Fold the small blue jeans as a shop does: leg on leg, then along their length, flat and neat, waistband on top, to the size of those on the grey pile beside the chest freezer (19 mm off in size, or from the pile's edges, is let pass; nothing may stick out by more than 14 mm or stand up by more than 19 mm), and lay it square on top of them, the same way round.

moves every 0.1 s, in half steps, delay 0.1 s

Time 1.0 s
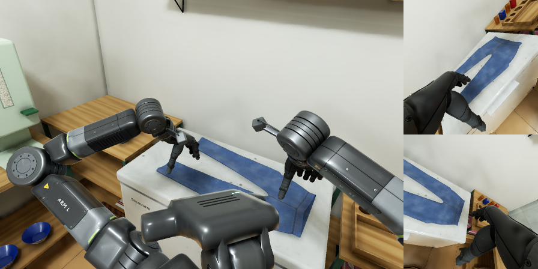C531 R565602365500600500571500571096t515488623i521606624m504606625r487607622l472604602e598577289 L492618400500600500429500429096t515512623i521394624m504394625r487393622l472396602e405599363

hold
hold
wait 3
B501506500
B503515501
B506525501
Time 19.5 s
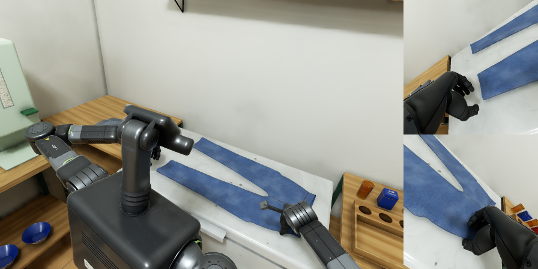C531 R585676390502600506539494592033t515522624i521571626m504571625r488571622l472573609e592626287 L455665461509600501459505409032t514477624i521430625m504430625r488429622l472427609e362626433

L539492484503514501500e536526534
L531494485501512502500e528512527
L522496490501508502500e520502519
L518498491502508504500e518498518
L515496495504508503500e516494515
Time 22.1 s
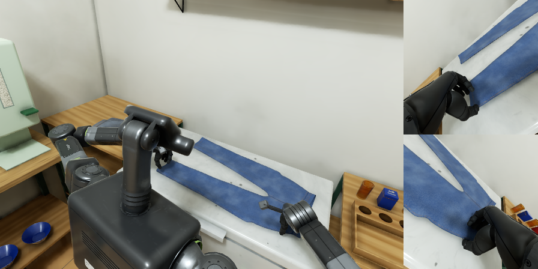C531 R585676390502600505539494592033t515522624i521571626m504571625r488571622l472573609e592626287 L467665456503600505444506418032t514477624i521430625m504430625r488429622l472427609e374631444

R499502498 L500532500
R499504498 L501534502
L501532502
R500502500 L501530502
R500502500 L501526502
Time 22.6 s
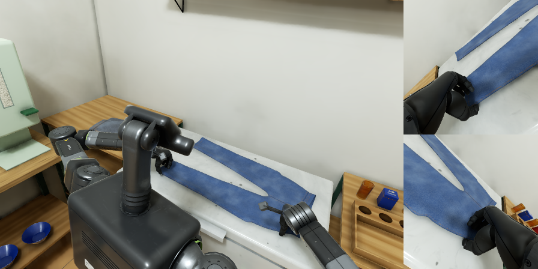C531 R585678390502600505539494592033t515522624i521571626m504571625r488571622l472573609e592626287 L468674457503600505444506418032t514477624i521430625m504430625r488429622l472427609e373633444

L500522500
R497500499 L500512500
hold
hold
R500500500 L499500498t501500500
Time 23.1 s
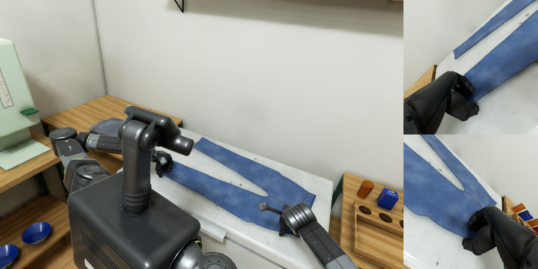C531 R585678390502600505539494592033t515523624i521571626m504571625r488571622l472573609e592626287 L468678457504600505444506418033t514477624i521430625m504430625r488429622l472427609e373635444

hold
L499502498e500492500
Rt500501500 L500504500
hold
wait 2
R501500502t500503499i500498499r500495500l500495500 L501502502t501500500r500504500l500504500
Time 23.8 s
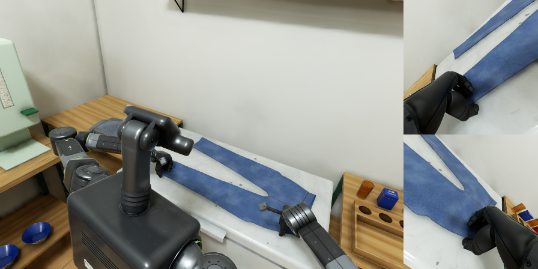C531 R585678390502600505539494592033t515523624i521571626m504571625r488571622l472573609e592626287 L468678457503600505444506418032t515477624i521430625m504430625r488429622l472427609e373633444

R502500504t501511498i500493499m500498500r500494500l500494500 L502500504t501491499i500504500m500502500r500506500l500505500
R503500505t502524493i500487497m500494499 L503500505t502477494i500511498m500506499
R503500505t503527491i499485496m500493498 L503500505t503472491i499514496m500507498r500503500l500503500
R502500504t504532484i499481493m500489496r500497500l500497500 L504500503t504468485i499519493m500511496r500503500l500504500
R502498504t503524487i499484494m500490497r500496500l500496500 L504498503t504474486i499517493m500511496r500504500l500505500
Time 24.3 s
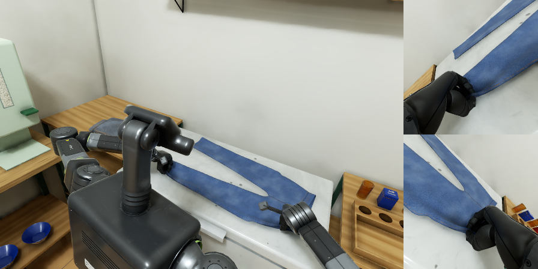C531 R585678391502600505539494592001t517545618i521559623m504564623r488565622l472567609e592626288 L469678458503600505444506418001t517455618i520440623m504436623r488435622l472432609e373634444

R502498504t503522488i500482493m500492498r500495500l500495500 L502498504t503478488i500517494r500504500l500504500
R502498504t504521488i500480493m500494499r500496500l500496500 L502498504t503479488i500519493m500507499r500504500l500504500
R500498504m501494498r500496500l500496500 L502498504t503478487i500521492m501507499r500504500l500504500
R500498504t503521488i497480492m501493498r500496500l500496500 L502498504t503478487i498522492m501507499r500504500l500504500
R502500504t502520488i496481492r500496500l500496500 L503498505t502477486i497523491m501507498r500504500l500504500
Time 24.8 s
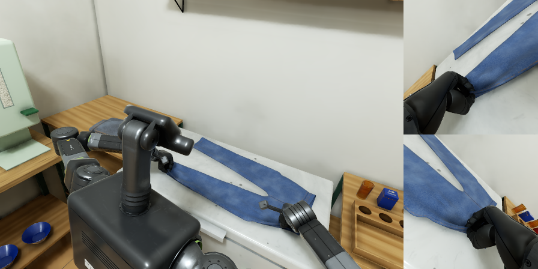C531 R586678392502600505539494592000t518549618i524558624m504557622r488559622l472560610e592626289 L469678459503600505444506418000t518451618i523439624m504444622r488441622l472439610e374634444

R502500504t502522487i495480491m500493498r500496500 Lt503476486i498524491m500507498r500504500
R503500505t502523486i495479491m500493498l501498500 L504500503t504476485i503525490m500507497l501503500
Rt504523487 L504500503m500508497r500502500
Rt505522488r500499500l500498500 Lt502478487i502524490r500502500l500502500
R500500500t503520490i499479492r500498500 Lt502482491i504522492m501505499
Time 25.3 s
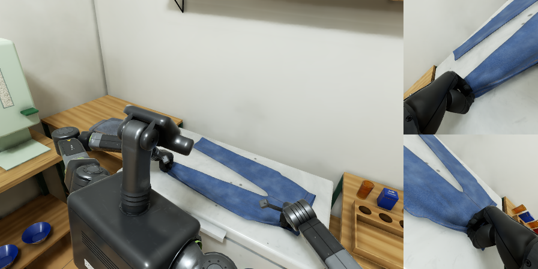C531 R586678393502600506539494592000t516549619i521559625m504556623r488554622l473557610e593626290 L470678460504600505443506418000t517450618i516439625m504447623r488446622l473444610e375634445

Rt504523487i498477491m500492497l500498500 L498500501t503479488i504524491m501506498l500501500
Rt504527483i497475489m500490496 Lt503475485i503527489m501508497r500501500l500501500
Rt503529481i495475488m500490496r500498500l500498500 Lt500473483i498528487m500507496r500502500l500502500
Ri497474488 Li498529487
Ri498473487 Lt501473482
Rt505530480m502490495r500499499l500499500 Lm501506497r500501500l500501500
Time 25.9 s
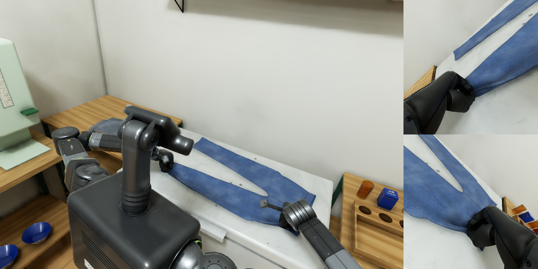C531 R586678393502600506539494592000t516549620i521558626m503554624r488551622l472553610e593626290 L470678460504600505444506418000t520449619i520438626m504450622r488449622l472447610e375634445

Li499530487
Rr500499500
hold
Lt501472481m501506497l500501500
Li498530486
Lr500501500
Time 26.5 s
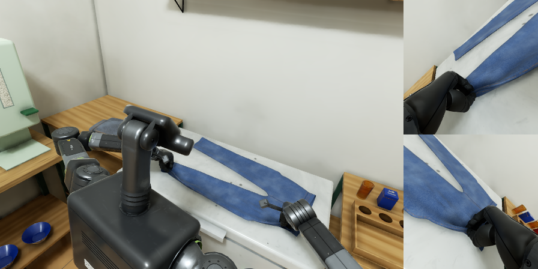C531 R586678393502600506539494592000t516549620i521558626m504554624r488550622l472552610e593626290 L470678460504600505444506418000t521450619i521439627m505451622r488450622l472448610e375634445

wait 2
R500494500 L500492500
R498486501 L500482500
R498476501498502501500 L501470502498500501500
R498472501498504501500 L501464502
R501468502498504501500 L504458503
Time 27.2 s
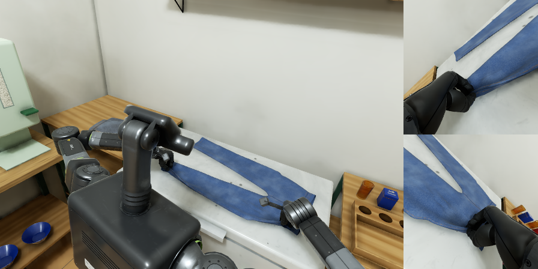C531 R586676393502600505540495592000t516549620i521558626m504554624r488550622l472552610e593626291 L470675460503600504444505418000t521450619i521439627m505451622r488451622l472448610e375634445

R503464505498504501500 L505454506499500503500
R506460508496504502500 L507448510
R507458510496506502500 L509446514496500502500
R510456513496506502500 L511444519
R510456515498506501500 L515442522498500501500
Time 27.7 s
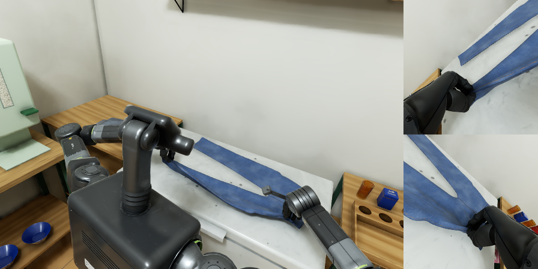C531 R587667395501600503543497590000t516549620i521558626m504554624r487550622l472552610e594623294 L472664462502600503444504418000t521450619i521439627m505451622r488451622l472448610e379632448

R514456520498506501500 L520440528499500503500
R516458524496506502500 L522442532
R519458526496506502500e504474536 L525446534496500502500
R517462527496506502500 L523454535e540480519
R516468525497506499500 L523460535498500501500
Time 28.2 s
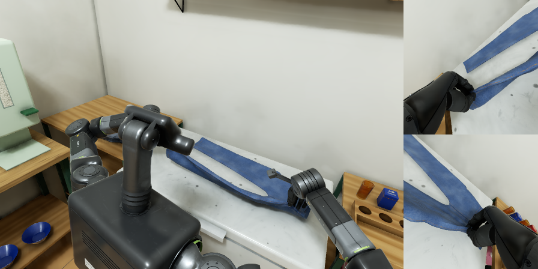C531 R591657400499600500548500588000t516550620i521558626m505554624r488550622l472552610e595619301 L476650469501600501444501417000t521450619i521439627m505451622r488451622l472448610e388629453

R515474522497504499500 L519466531
R510484513 L513480518
R504492505500502500500 L505490506500500500500
hold
hold
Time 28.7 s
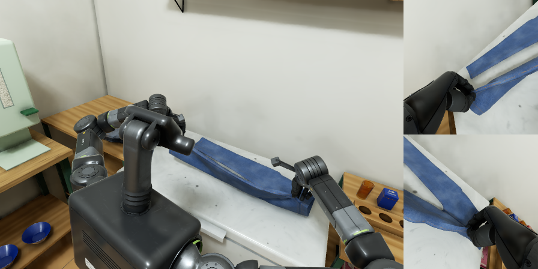C531 R594652405499600498551502586000t516550620i521558626m505554624r488550622l472552610e595615307 L481644476500600500443500418000t521450619i521439627m505451622r488451622l472448610e394626456

hold
hold
hold
R501498497
R500498496
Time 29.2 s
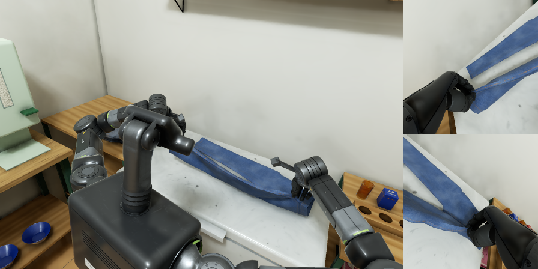C531 R594652405499600498551502586000t516550620i521558626m505554624r488550622l472552610e595615307 L481644476500600500443500418000t521450619i521439627m505451622r488451622l472448610e394626456

hold
hold
hold
hold
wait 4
R505492506498502501500 L507490510
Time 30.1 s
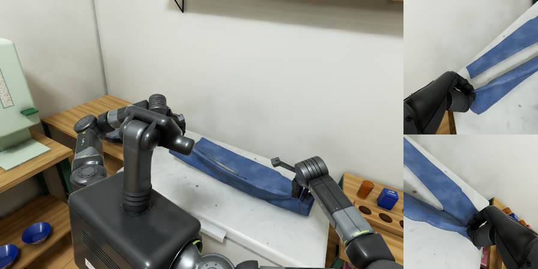C531 R594653404499600498551502586000t516550620i521558626m505554624r488550622l472552610e595616306 L481644476500600500443500418000t521450619i521439627m505451622r488451622l472448610e394626456

R512484516 L516482524498500501500
R518478529498504501500m500490495 L526476536
R523478534496506502500 L530478544499500503500
R526480536496506502500 L535480550499500503500
R527482538498506501500i498472487 L537482555498500501500
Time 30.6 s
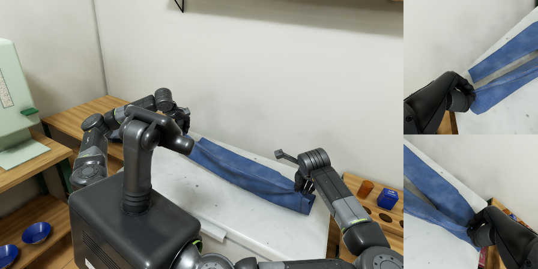C531 R598649410498600496554505584000t516550620i521558626m503554624r488550622l472552610e595614312 L486640483499600498443498418000t521450619i521439627m505451622r488451622l472448610e400625458

R528488540498506501500 L540488556498500501500
R529492542496506502500l500499500 L540494556498500501500
R529496542496508502500r500499500 L540502556498500501500
R529500542498508501500m501490495 L538508557498500501500
R529506542498506501500 L539512559
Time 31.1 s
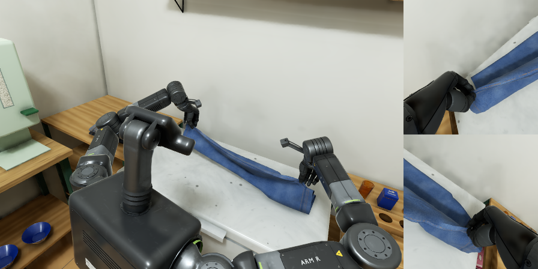C531 R605647421495600493558508581000t516549620i521558626m503553624r488550622l472552610e594612324 L496639498497600495443495418000t521450619i521438627m505451622r488451622l472448610e413624461

R528510540496506502500t505531480 L538516557499500503500e555492503
R527514538496506502500 L537522554
R525514534498506501500 L535524550498500501500
R522518532498506501500 L530528544
R518520529498506501500 L528528540498500501500
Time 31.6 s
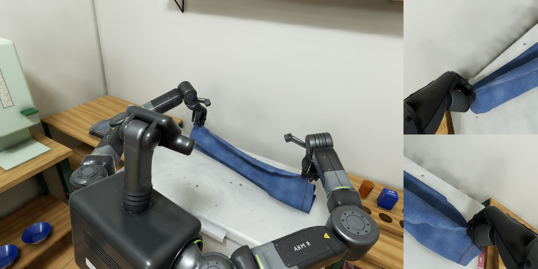C531 R612651430493599491562511578000t516550620i521558627m503553624r488549622l472551610e591612337 L506645511496600493443492418000t521449619i521438627m505451622r488451622l472448610e426623462

R516518524498506501500 L522524532
R512514516 L516520524
L508510512
L502504504
R499496498
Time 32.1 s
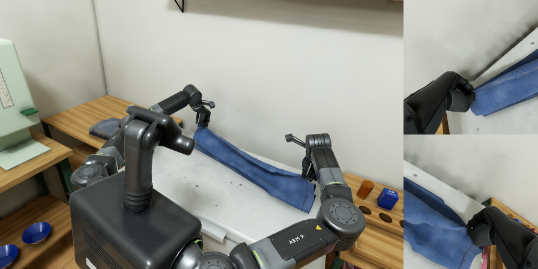C531 R615655435492599490564513576000t516550620i522558627m503553624r488549622l472551610e589614344 L510650518495600492443491418000t521449619i521438627m505452622r488451622l472448610e435624461

hold
hold
hold
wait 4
R504502503499502503500 L503502505
R506510508 L509510514
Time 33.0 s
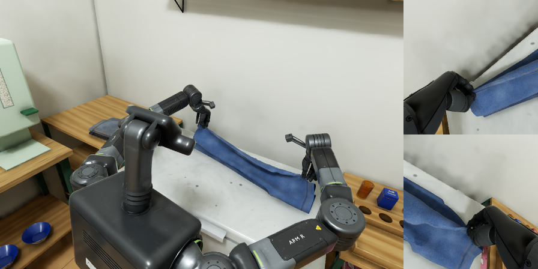C531 R615655435492599490564513576000t516550620i522558627m503553624r488549622l472551610e589614344 L510650518495600493443491418000t521449619i521438627m505452622r488451622l472448610e435624461

R510518517497504504500 L515522522
R515522522496506502500 L517530527
R516528524495506503500 L520534528
R516532524495506504500 L520538528501500502500
R515534522495506504500 L519542526
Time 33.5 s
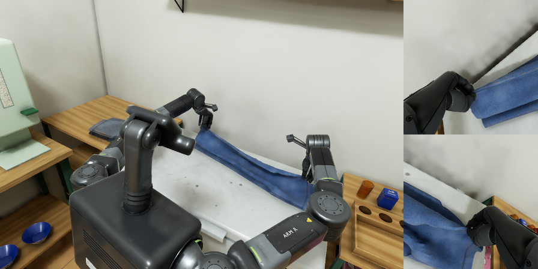C531 R619661440488598487566517573000t516550620i522559627m503553624r488549622l472551610e586616352 L514657524495600492443491418000t521449619i521438627m505452622r488451622l472448610e442625460

R514536520497506504500 L516544524500500500500
R511536515496506502500m502490495 L511544519
R508532512496506502500 L509542514
R503526507496506502500 L506536508
R502520504i497471486 L504526505
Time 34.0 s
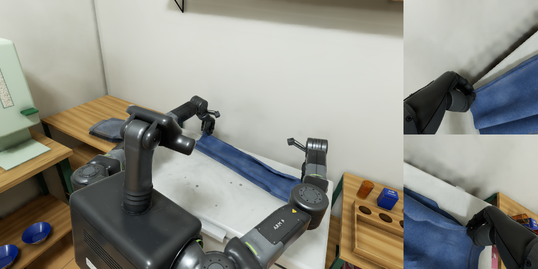C531 R622670445485598484569522569000t516550620i522559627m503553625r488549622l472551610e579621363 L518669530495600492443490418000t521449619i521438627m505452622r488451622l472448610e453627457

L500512500
R498502496500500500500i497471486
hold
hold
hold
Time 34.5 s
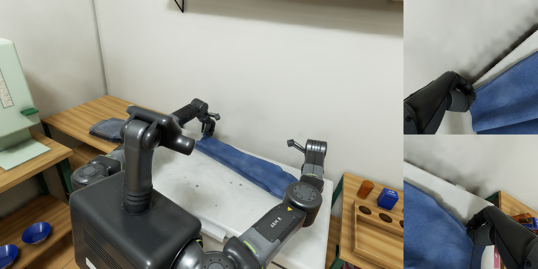C531 R622672445484597484570523568000t517550620i522558627m504553625r488549622l472551610e577622366 L519671531495600492443490418000t521449619i521438627m505452622r488451622l472448610e455629456

L498498496
hold
R496496495
hold
hold
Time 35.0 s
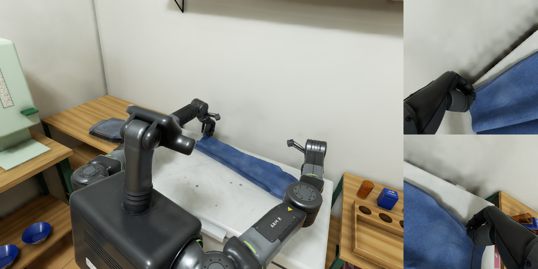C531 R622672445484597484570523568000t517550620i522558627m504553625r488549622l472551610e577622366 L519672531495600492443490418000t521449619i521438627m505452622r488451622l472448610e456629456

hold
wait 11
R495490494 L495488494
R493482490 L492476488
R490466485502498499500 L487454482
R484454481504496498500 L484436475
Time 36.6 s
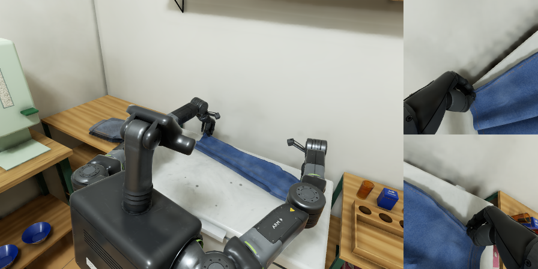C531 R622670445484597484570523568000t517550620i522558627m504553625r488549622l472551610e578621364 L518669530495600492443490418000t521449619i521438627m505452622r488451622l472448610e454628457

R480442472505494496500 L478422468e458472513
R477438465506492495500 L473418462
R473436457506492495500 L468422456502500499500
R470440456506492495500 L466428452
R468446456506490495500l501499500 L465442450502500499500
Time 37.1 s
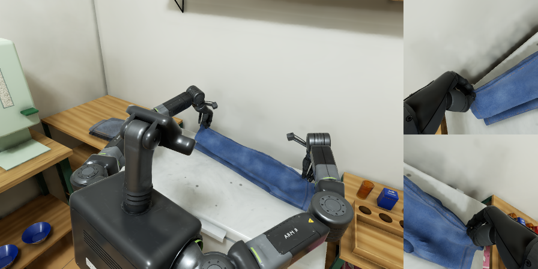C531 R617656437489599488567517573000t517550620i522558627m504553625r488549622l472551610e586615350 L513651522495600494443492418000t521449619i521438627m505452622r488451622l472448610e441623460

R467456454506488495500 L464454448
R470474456504490498500e516486450 L466476452
R477490466500494500500 L472494460499500498500
R486504480 L481514474
R494514492498498501500 L489522485498500501500
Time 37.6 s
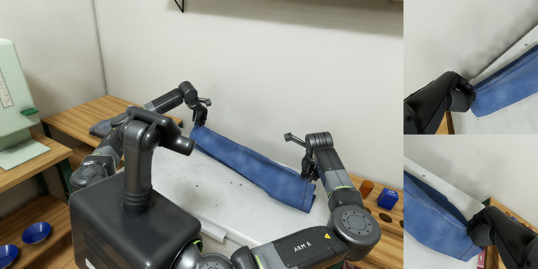C531 R610650428492599490562512578000t516550620i522558627m504553625r488549622l473550610e591611336 L505644511496600495443493418000t521449619i521438627m505452622r488451622l472448610e428623462

R504520503498500501500 L499528498496500502500
R506520508497504504500 L504526505496500502500
R505512506 L504516505
L501504502
R499498498
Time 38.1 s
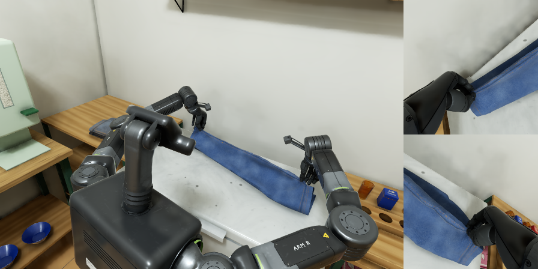C531 R611654429490599489562515577000t517550620i522558627m504553625r488549622l473550610e591613337 L505650511495600493443491418000t521449619i521438627m505452622r488451622l472448610e426627462

hold
hold
hold
hold
R500498500
hold
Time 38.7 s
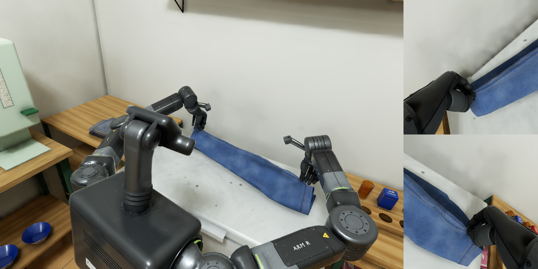C531 R611654429491599489562515577000t517550620i522558627m504553625r488549622l473550610e591613337 L505650511495600493443491418000t521449619i521438627m505452622r488451622l472448610e426627462

hold
hold
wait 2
R504498505 L503498505
R510502511498502501500 L509500514
R514508520496504502500 L516504524e530490499
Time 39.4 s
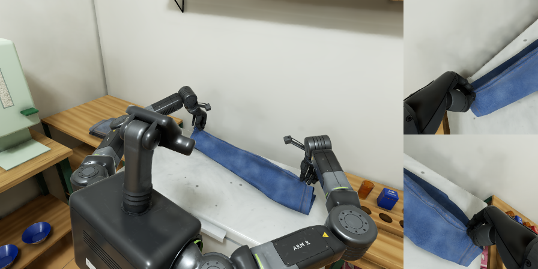C531 R611654430491599489562515577000t517550620i522558627m504553625r488549622l473550610e591613338 L505650511495600493443491418000t521449619i521438627m505452622r488451622l472448610e427627462

R516512524496506502500 L519510526
R519516526496506502500 L520516528500500500500
R520522528497506504500 L520522528499500503500
R519526526497506504500 L517528527
R515524522498506501500 L516528524498500501500
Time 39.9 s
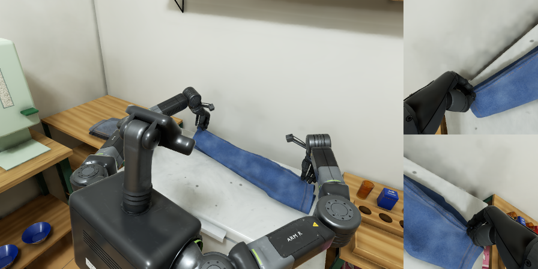C531 R616658436488598486565519573000t517550620i522558627m504553625r488549622l473550610e588614347 L510654518494600492443490418000t521449619i521438627m505452622r488451622l472448610e435626461

R508516512 L509520514
hold
R501498497500500500500
hold
R498496496
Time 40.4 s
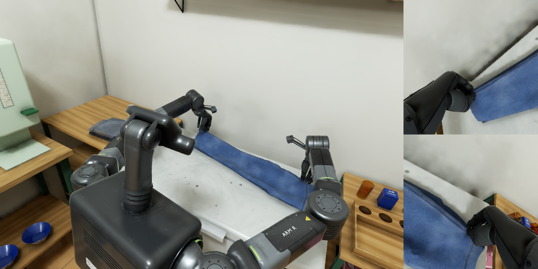C531 R618662439487598485567520572000t517550620i522558627m504553625r488549622l473550610e585616352 L512658521494599491443489418000t521449619i521438627m505452622r488451622l472448610e439626461

hold
hold
Lt500472482
hold
Li498531486
R499498498
Lm500506497
hold
Lt500472481
hold
Ll501501500
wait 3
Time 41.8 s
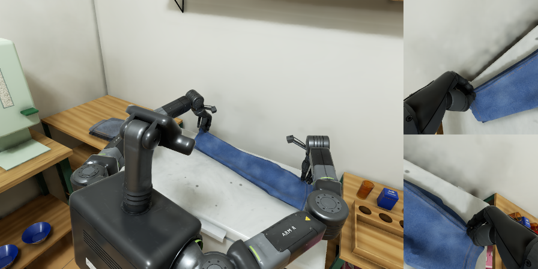C531 R618662439486598485567520572000t517550620i522558627m504553625r488549622l473550610e585616353 L512658521494599491443489418000t521449620i521438627m505452622r488451622l473449610e439627461

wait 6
R499498498 L499498498
R502504504500502500500 L504506503
R506512508498502501500 L506516508499500503500
R509520514497504504500 L511526515497500504500
R511526515499506503500 L513532518
R511528515498504501500 L512536516498500501500
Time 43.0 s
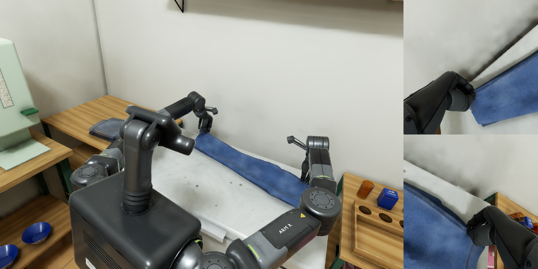C531 R619665441484598484568522570000t517550620i522558627m504553625r488549622l473550610e583618356 L514662524493599490443487419000t521448620i521438627m505452622r488451622l473449610e443627460

R510528511498504501500 L510538515498500501500
R505526511 L508536512498500501500
R503524507498504501500 L506532508
R502512504 L504520503
hold
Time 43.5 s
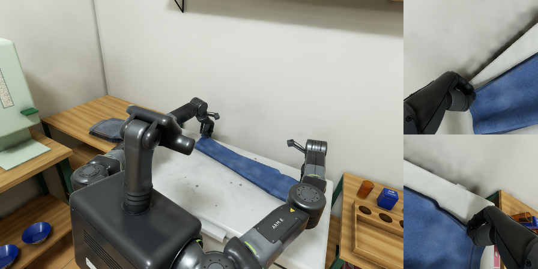C531 R622672444483597483570524567000t517550620i522558627m504553625r488549622l473550610e578622364 L517671528492599488443485419000t521448620i521438627m505452622r488451622l473449610e452629457

hold
hold
hold
hold
R496498495 L497496495
R495498494
